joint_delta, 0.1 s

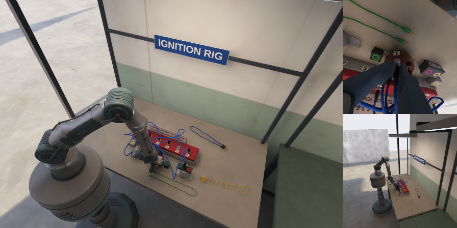R joints 81 49 123 82 25 -147, 204 -421 99, 42 0 -91, 22 97 10, 12. Torso joints 330. Base. Camera -422 -559 1179, 70 4 -71, 7 -100 2

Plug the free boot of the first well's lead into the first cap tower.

R499508496507499494488 B500500500
